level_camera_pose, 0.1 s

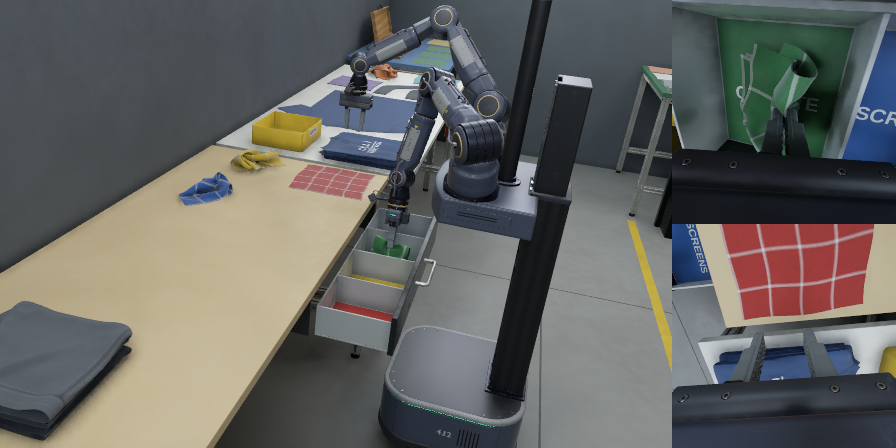R 117 651 2248, 0 100 0, -96 0 30, 41. L 259 944 1913, -7 97 -24, 28 25 93, 3. Base. Camera 1633, 3 42 91, 100 -8 0
R529663812500600500404500530041 L565736728493597476528525593003 B500500500

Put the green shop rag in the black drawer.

L565737729493597476528525593000
